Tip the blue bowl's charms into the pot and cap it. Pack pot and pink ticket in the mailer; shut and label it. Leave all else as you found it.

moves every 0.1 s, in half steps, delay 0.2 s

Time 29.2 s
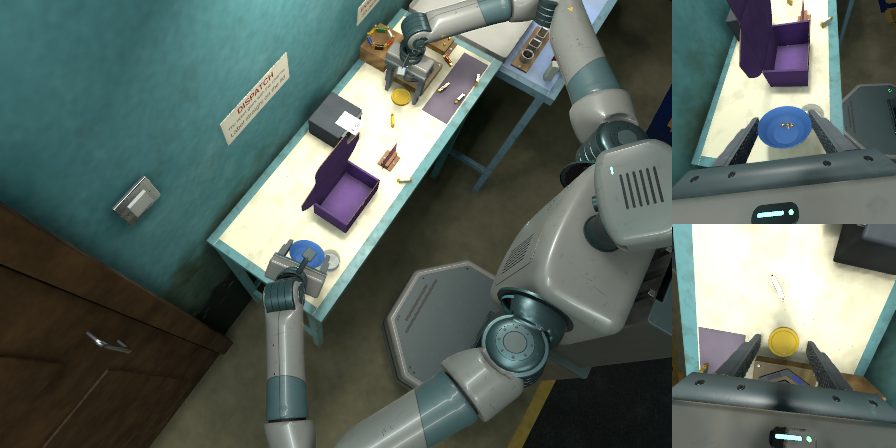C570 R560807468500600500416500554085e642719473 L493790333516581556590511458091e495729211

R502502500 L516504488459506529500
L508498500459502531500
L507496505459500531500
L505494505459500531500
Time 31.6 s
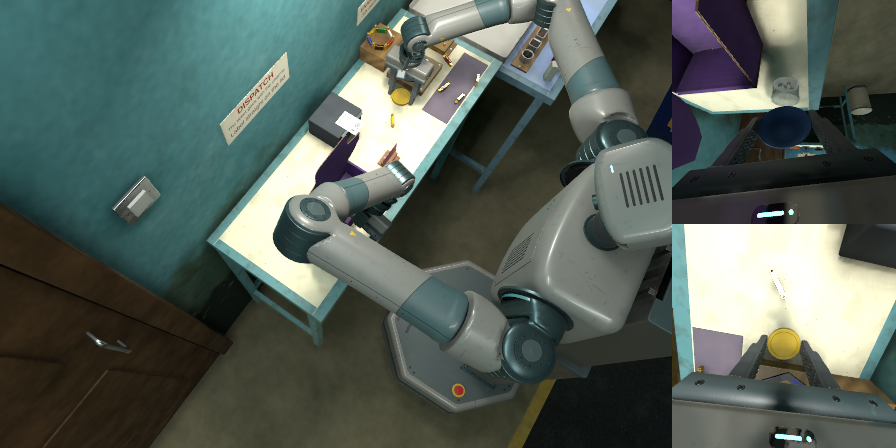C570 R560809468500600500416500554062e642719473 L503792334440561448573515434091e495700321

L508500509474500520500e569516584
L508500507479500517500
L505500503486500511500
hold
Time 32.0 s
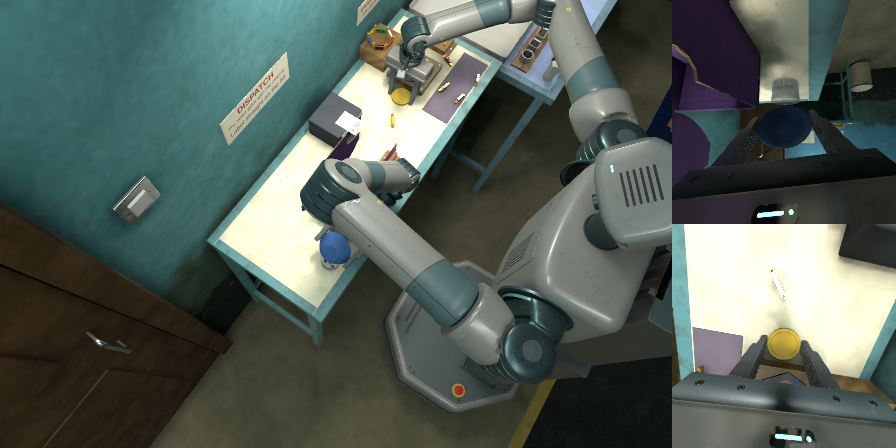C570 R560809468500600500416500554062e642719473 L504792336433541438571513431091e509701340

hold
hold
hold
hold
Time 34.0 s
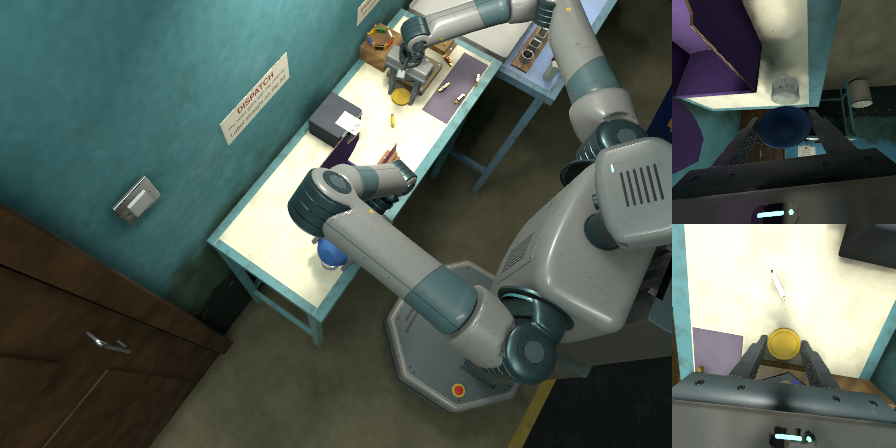C570 R560809468500600500416500554062e642719473 L503791334440560448573516434091e499691326

L468470511545492480500
L459472517545492480500
R500494498 L455476522545492480500e465480364
R499476496 L452480524547492482500e470492367
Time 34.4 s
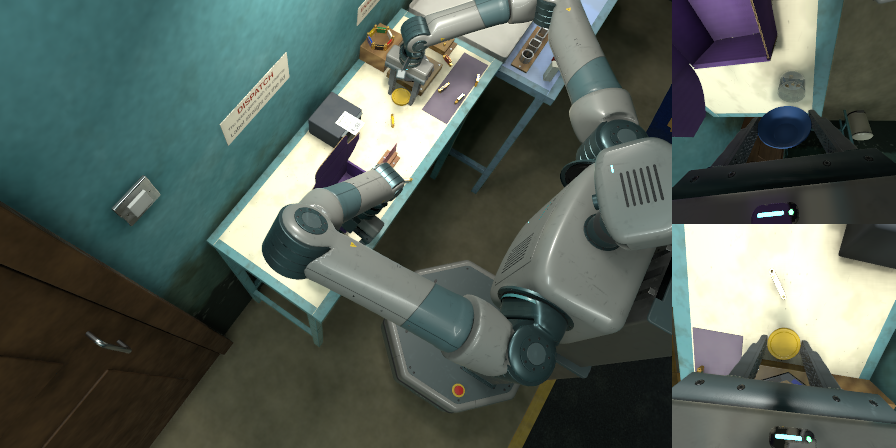C570 R560809468500600500416500554062e642719473 L498787334452581466578521441091e489682299

R498454490 L451484529547490482500
R491438467500502502500 L452486533547490482500
R483432438 L452492535547490482500
R475434411 L452494537547490482500
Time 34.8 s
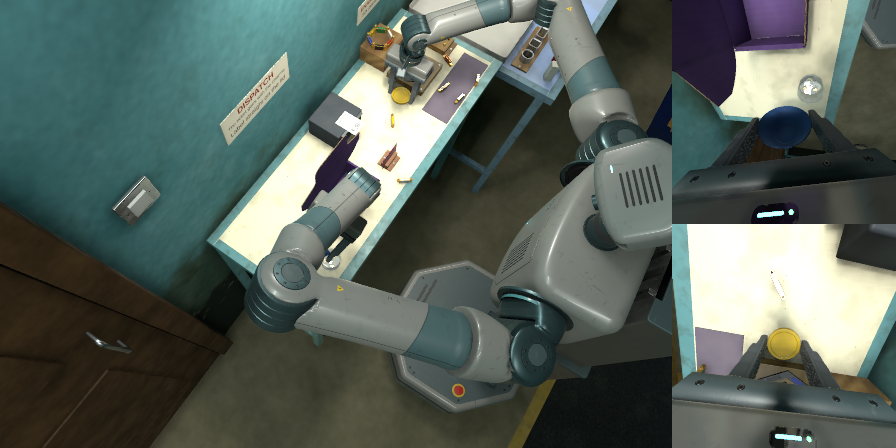C570 R560805468500600500416500554062e642717473 L491784339463592486583526452091e484682278

R468438394 L451498537547492482500
R466446387 L451500539547492482500
R464452385 L451504541547492482500
R463456383e421476486 L456506544547490482500e497552425
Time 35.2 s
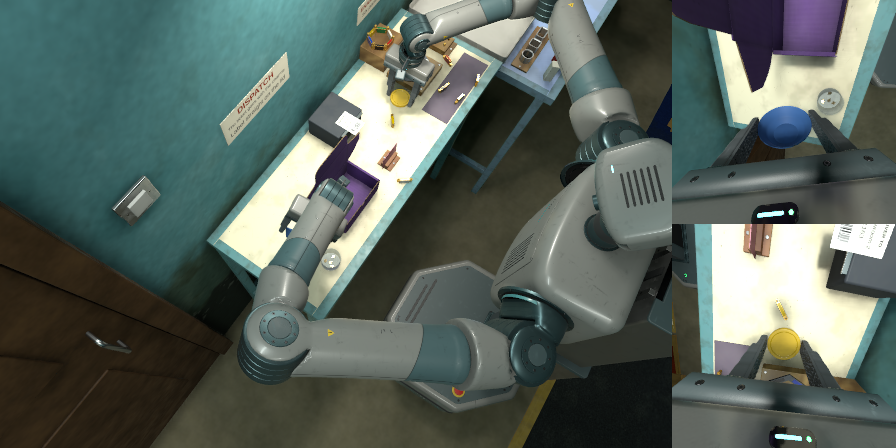C570 R556796456499600501417499555062e639714473 L484784344472596505588528462091e482686265

R461460382 L458508545547490482500
R461464382 L459510547547490482500
R461468382 L461514547547490482500
R458470380 L463516547547490482500
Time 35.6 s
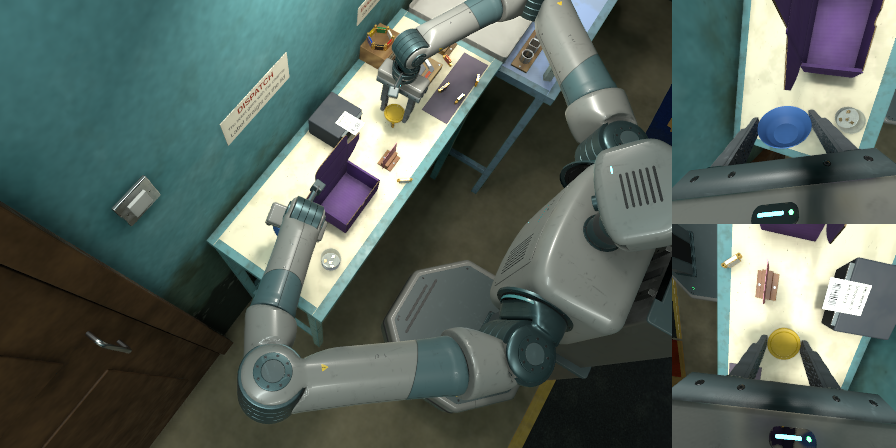C570 R550789438499600501417499555062e628710471 L476785352481594529593527474091e481694252

R458474380 L463518547547492482500
R456476378e394486455 L465520548547492482500
R457480380e398484452 L469522547547492482500
R455484381e397486446 L471524547547490482500
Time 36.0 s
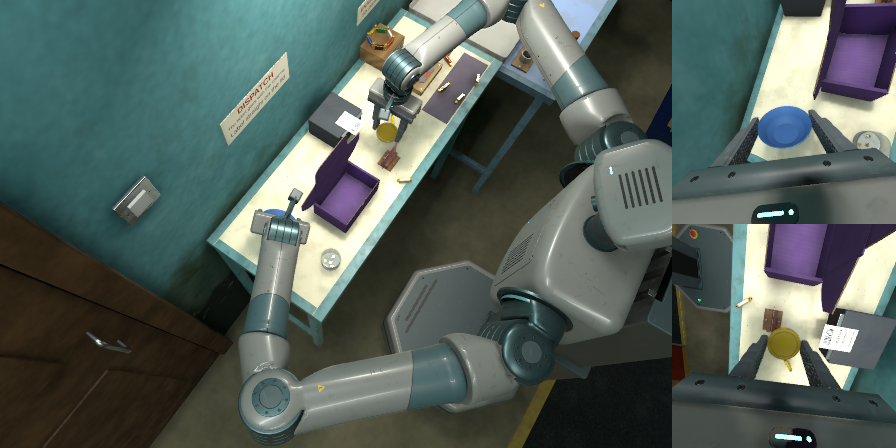C570 R542784416500600501417499555062e609707465 L469788360490584554597521486091e481708242

R455488381e395490438 L473526547547490482500
R453492381 L475526546547490482500
R453494381 L476528544547490482500
R453498383 L480528541545490482500
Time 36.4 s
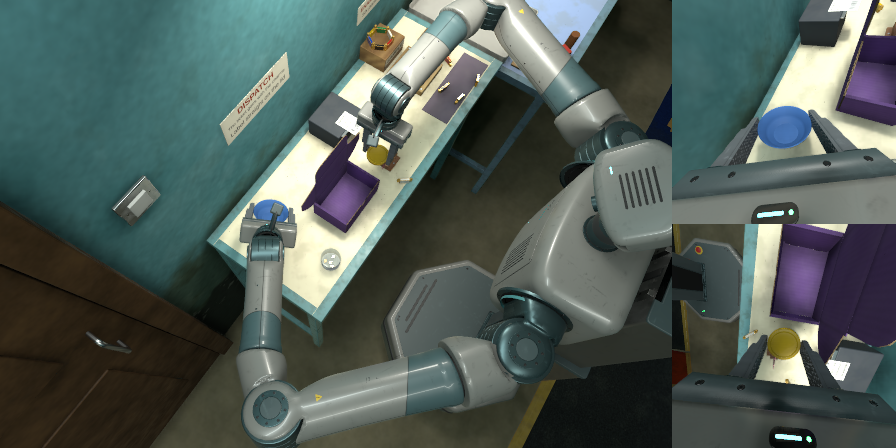C570 R534782397500600501417500555062e592705455 L464792368495568573599513495091e482719240

R454500387 L483530534541490483500
R454504389 L488536523532492487500
R452508387 L493540514523494491500
R450514386 L499538506
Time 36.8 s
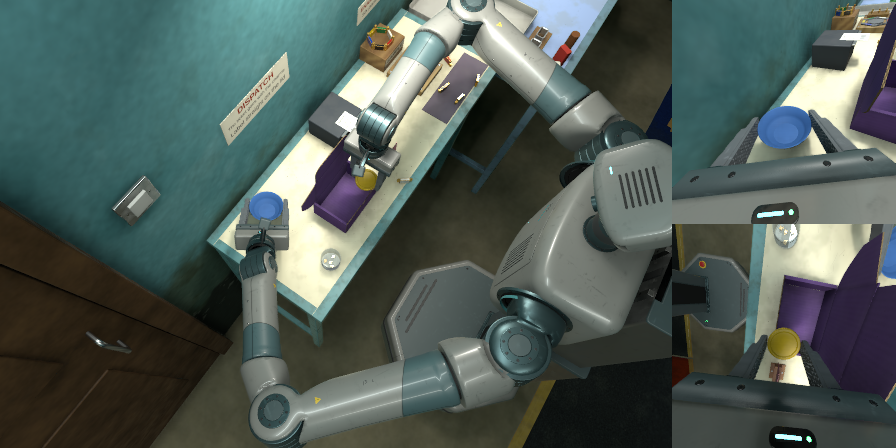C570 R526782379500600501417500555062e577705443 L460797375497549587600503502091e485738238

R448518386e420514402 L503530504
R448524388e426518401 L505518503
R448528390e432518398 L505508503500500502523
R455530403
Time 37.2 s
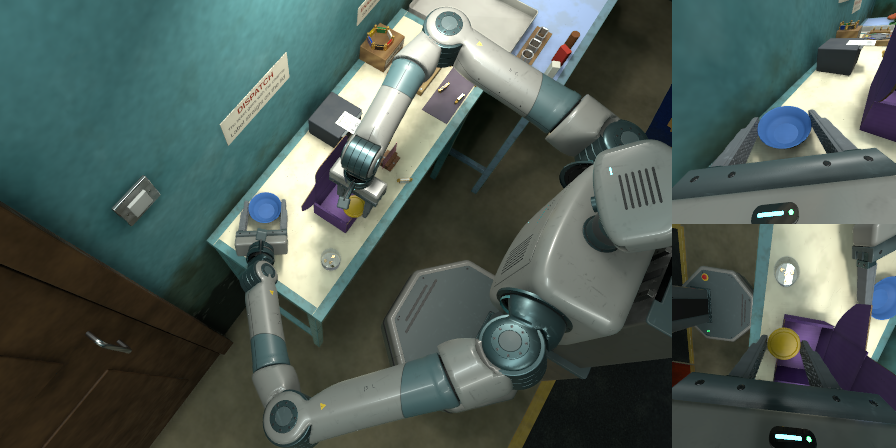C570 R517784360500600501417500555062e563707428 L459804375496543590600500504091e488749238

R463526422
R477518450
R488508474
R498502490
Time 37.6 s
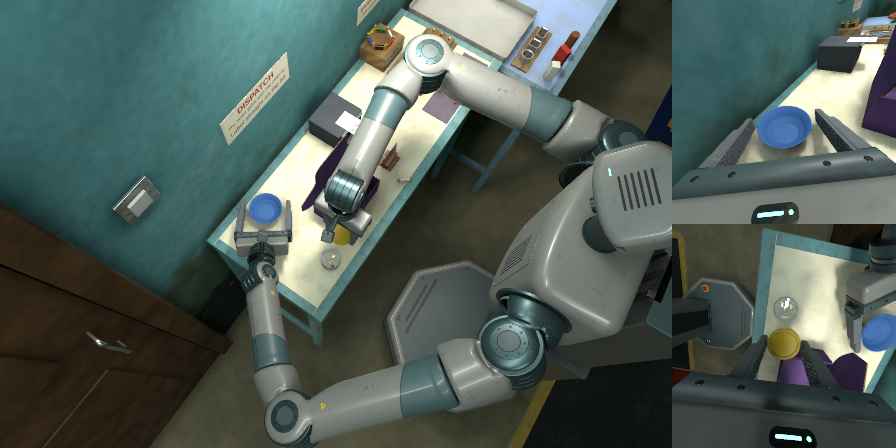C570 R510788346500600501417500555062e556710417 L459804376496543590600500504114e488749238

hold
hold
hold
L502498500
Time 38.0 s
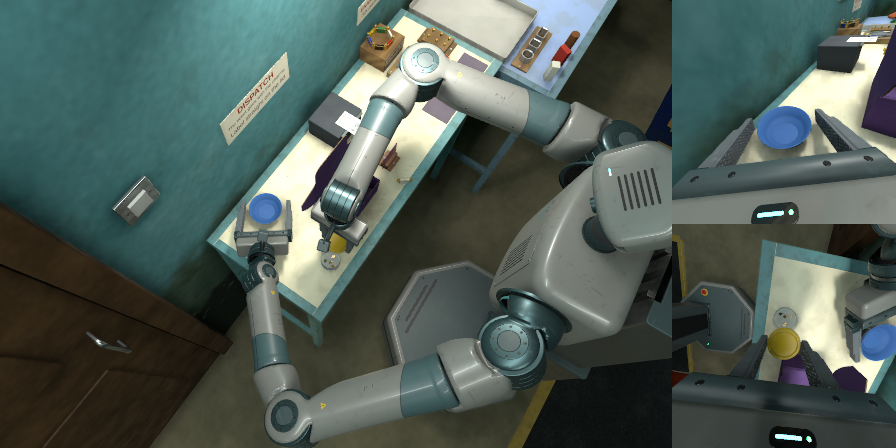C570 R509790343499600500417499555062e555711414 L459804376496543590600500504114e488749238

hold
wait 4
R503498504 L507496503
hold
R505498503 L507494505
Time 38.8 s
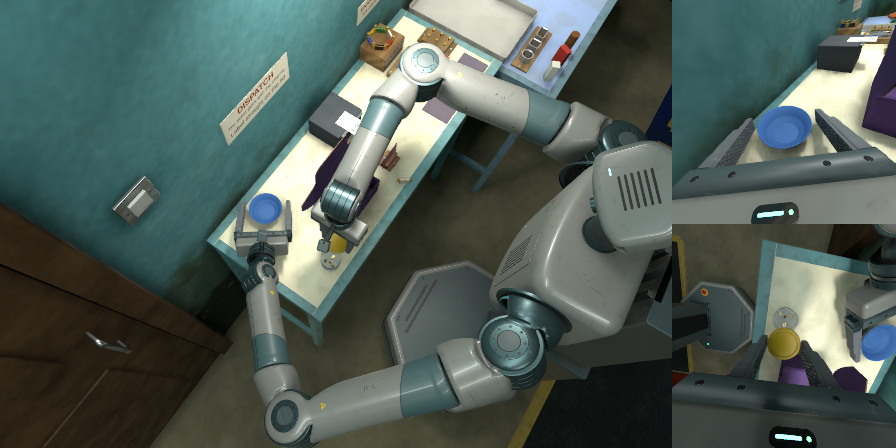C570 R509790343500600500417499555062e555711414 L459805376496543590600500504114e488749238

hold
hold
hold
R502500498 L502494498
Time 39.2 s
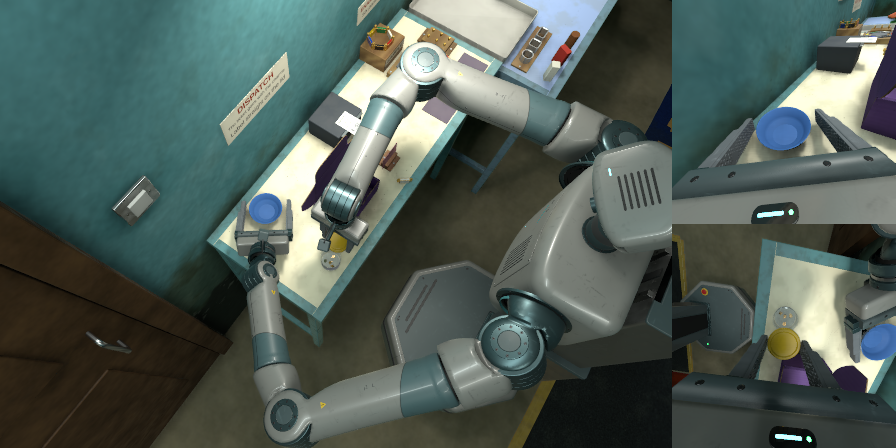C570 R509790343500600500417499555062e555711414 L460804376496543590600500504114e488749238

R492508481 L501480487494506501500e495480497
R482518463 L499462476488514502500
R478534455500498500500 L498448462481524506500
R479546457498498500500 L498444451475532507500
R486544472 L497444439471536508500
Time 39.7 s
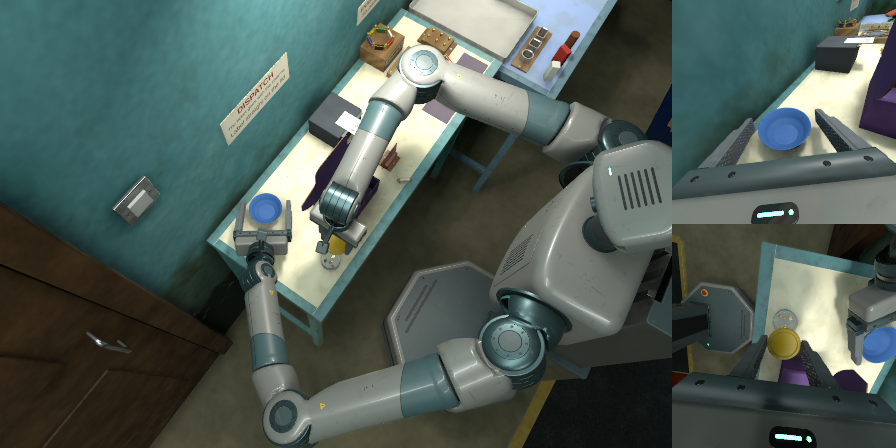C570 R507792340500600500417500555062e553712409 L459801374500546589600501500114e487744237

R493534487 L499446435469540509500
R499526496 L499452429470540510500
R504522499500500500500 L502460420468540511500
R504520499 L504468413467540509500
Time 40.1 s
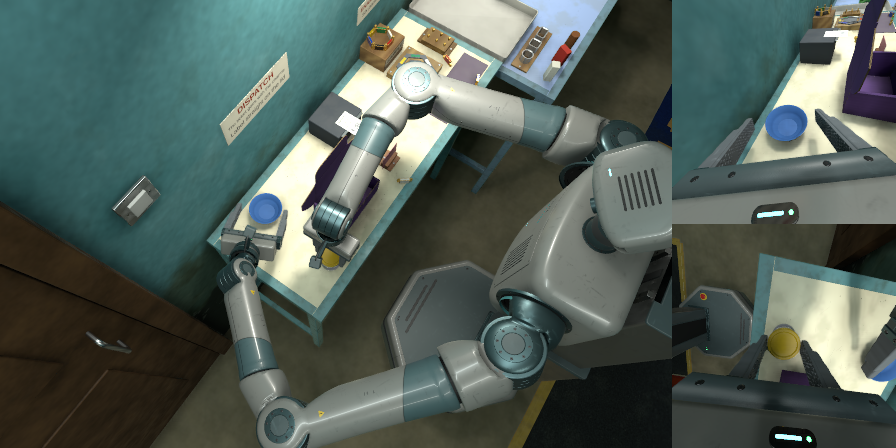C570 R504799335500600499416500555062e551717406 L458793365514559579598504480114e485735235

R502520500 L505476409467540509500
R502524502 L507482409469540509500
R502528502 L508486410469540509500
L506488423473534508500
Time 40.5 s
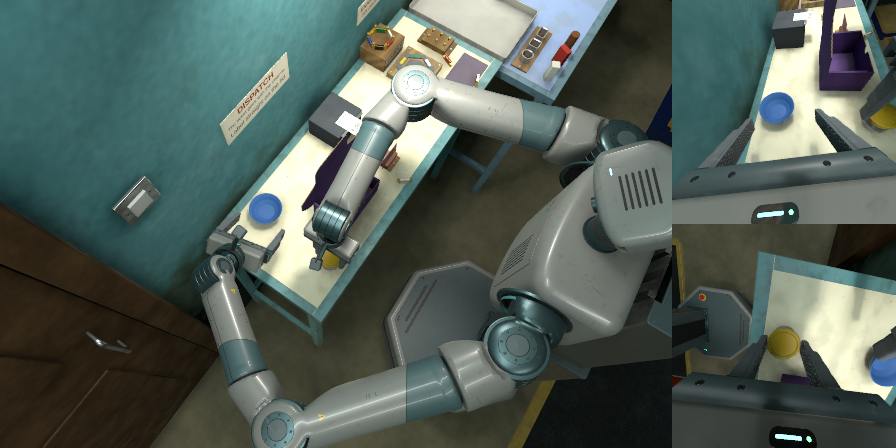C570 R505801335500600499416500555062e551719405 L459788351526573563591504458114e484728235

R502522502 L506490440479528506500
L502496463
L500498482492508502500
hold
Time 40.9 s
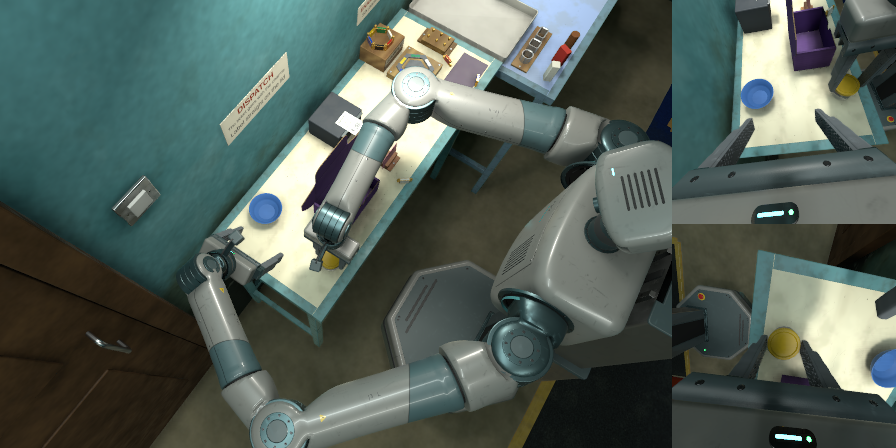C570 R504802335500600500416500554062e551719405 L460786338533582547581501442114e483724235

hold
hold
hold
hold
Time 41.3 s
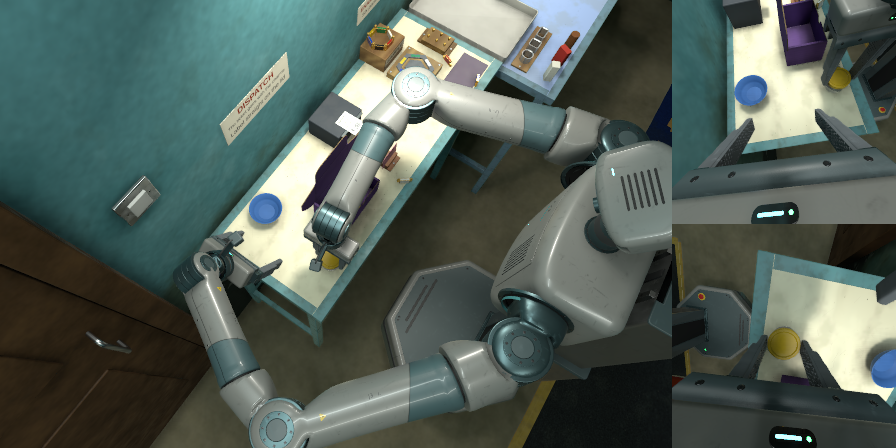C570 R504802335500600500416500554062e551719405 L460786337534583545580500440114e483724236

hold
L498500500
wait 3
R502510502
R502502502500500500517 L504498501500502500500
R504500501 L515496501499508504500e498490502
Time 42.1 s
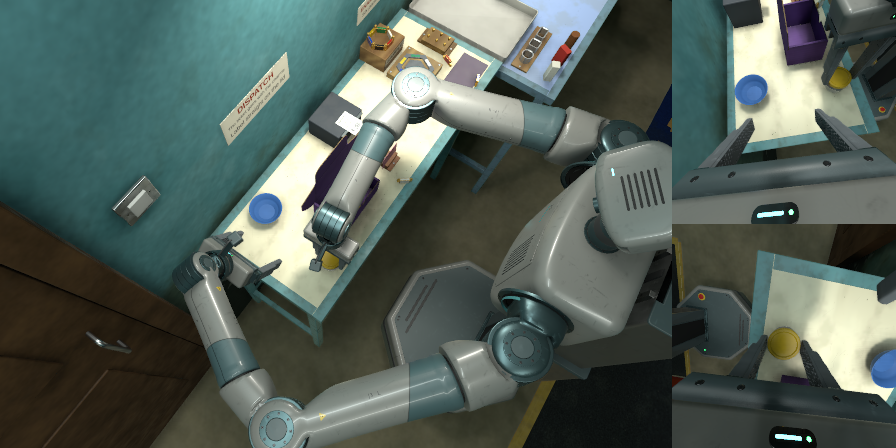C570 R504802335500600500416500554062e551719405 L459786337534583545580500440114e483724236

R504490501 L529492500498518509500
R507468503 L544488497495528515500
R510452510 L556488496493536518471
R522440534 L563490497494540520500
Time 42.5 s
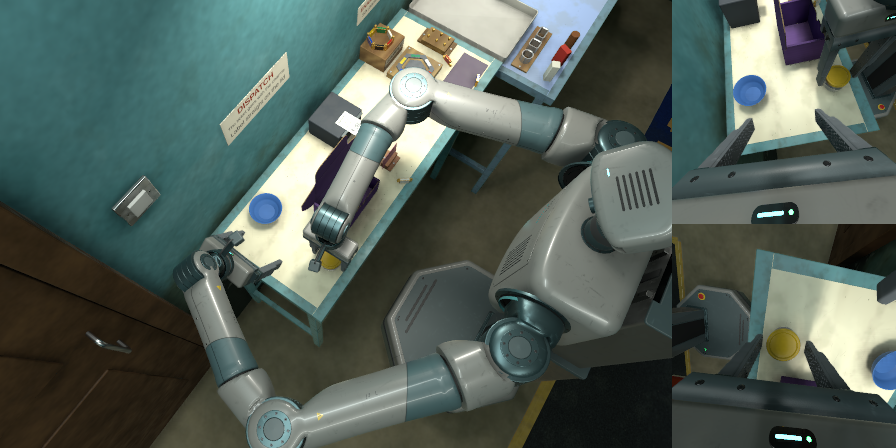C570 R504802335500600500416500554079e551719405 L461786337534584542577502436114e483722236

R538438564 L565490497494544522500
R552440591 L563490497494544522500
R563444603500502500460 L563490497492544522500
R566450611500502500460 L565490499492544522500
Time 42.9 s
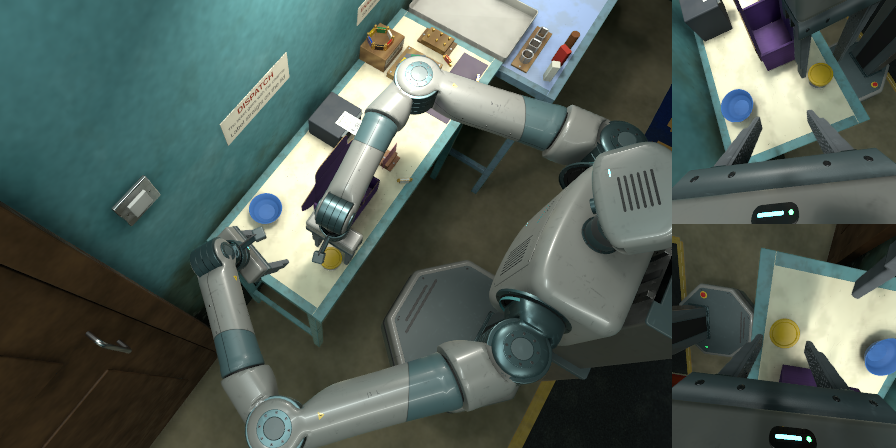C570 R507794340500600500416500554079e553714410 L469785336533588534562506422085e483720236

R569456614500502498460 L565492497492544522500
R569460616500502498490 L563492497494544522500
R569466616 L563494499494544520500
R570470618502502500500 L563496499492544520500e492482530
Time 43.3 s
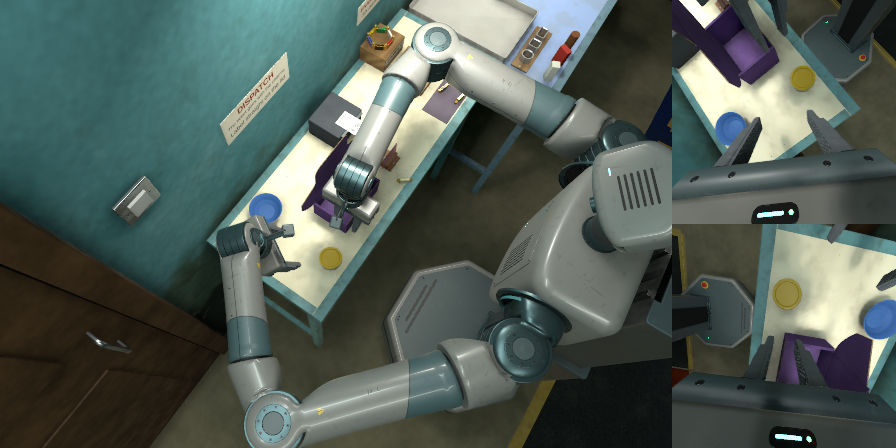C570 R517786357499600499417500555033e563708428 L479783336528593522540510409085e482717238

R568474619502502500500 L563498499492544520500e493482534
R568480621 L561502499492544522500e492484539
R570488620500502498500 L561506499494544522500e492492540
R570494620500502498500 L559512500494544522500e493496542
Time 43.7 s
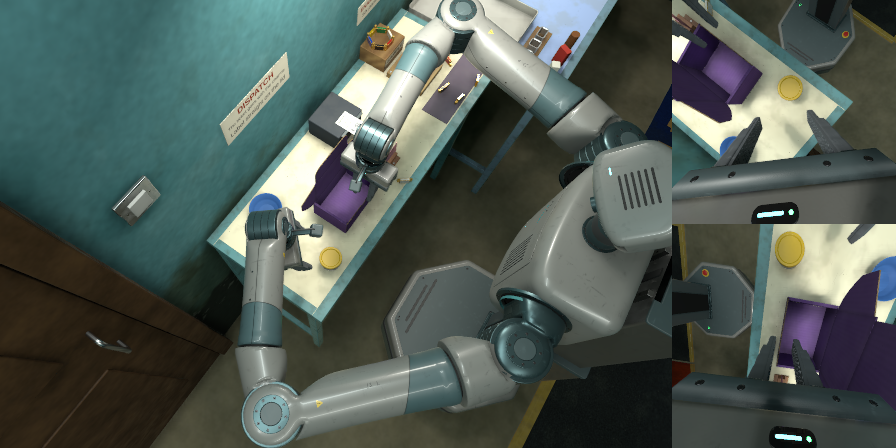C570 R527781376499600500417500556031e578705444 L489783336521597513516509402085e481715242

R568502621 L557518500494544520500e493494542
R566516619502502500500 L553526501494544520500
R562528612 L545532499494542520500
R549538590502502500500e580522538 L533534499493536518500
